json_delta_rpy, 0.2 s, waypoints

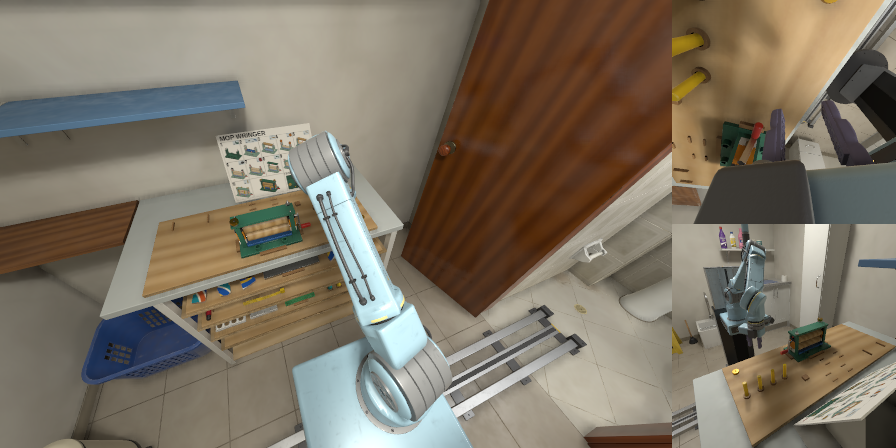R 635 -75 975, -1 0 -100, -82 -58 1, 38. Base. Camera 16 156 1545, 65 -25 -72, -35 -94 0

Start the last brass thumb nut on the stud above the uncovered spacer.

{"arm": {"position": {"x": 0.0, "y": -85.4, "z": -40.0}, "rotation": {"roll": 0.1, "pitch": 0.0, "yaw": 22.5}}, "base": {"forward": 0.1, "left": 0.0, "turn_left": 0.0}}
